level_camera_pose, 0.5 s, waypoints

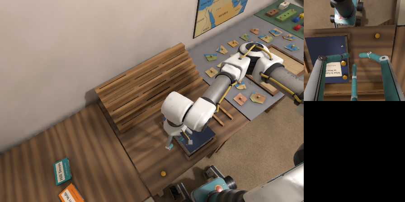R 36 737 261, 0 100 0, -100 0 -1, 38, tips 0 -26 200, 22 12 199, -22 13 199. Base. Camera 1607, -7 84 54, 100 9 0
R509684315500600500400500499038t500500500i500500500m500500500 B500500500

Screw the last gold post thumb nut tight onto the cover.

R504688303500600500455500411037
